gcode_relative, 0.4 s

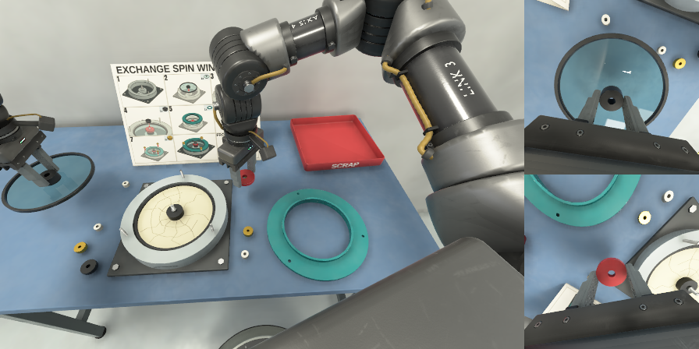R 493 -135 98, 0 0 -100, -55 84 0, 50. L 670 323 113, 0 0 -100, -96 28 0, 40. Base. Camera 123 -30 525, 62 -26 -74, -39 -92 0

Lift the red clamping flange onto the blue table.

T1 G91 G1 X0.5 Y-34.1 Z-55.7 A0.2 B0.1 C-7.8 S40.0
T2 G91 G1 X-0.3 Y-0.1 Z0.2 A0.0 B0.0 C0.0 S29.6
